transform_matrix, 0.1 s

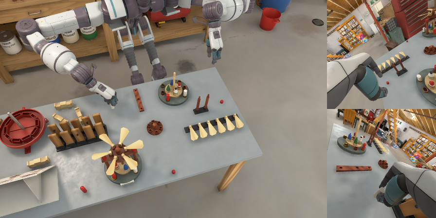R 581 -404 89, 5 4 -100, 78 62 7, 5, tips 21 38 153, 24 73 154, 9 55 83. L 656 194 276, 5 -1 -100, -99 13 -5, 22, tips 21 -28 153, 22 -87 154, 9 -54 93. Base. Camera 1475 -479 1299, -50 23 -83, 42 91 0
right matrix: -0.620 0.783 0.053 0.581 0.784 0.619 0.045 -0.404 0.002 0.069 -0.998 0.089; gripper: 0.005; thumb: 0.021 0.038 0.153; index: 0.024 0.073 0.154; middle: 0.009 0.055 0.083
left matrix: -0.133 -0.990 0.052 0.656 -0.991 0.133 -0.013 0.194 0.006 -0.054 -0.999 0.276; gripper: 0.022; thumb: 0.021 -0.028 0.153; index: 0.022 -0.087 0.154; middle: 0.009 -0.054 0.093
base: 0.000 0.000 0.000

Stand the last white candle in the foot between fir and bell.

right matrix: -0.722 0.690 0.038 0.575 0.691 0.720 0.053 -0.343 0.009 0.065 -0.998 0.102; gripper: 0.000; thumb: 0.022 0.052 0.149; index: 0.026 0.060 0.150; middle: 0.009 0.055 0.080
left matrix: -0.133 -0.990 0.053 0.656 -0.991 0.133 -0.014 0.194 0.007 -0.054 -0.999 0.276
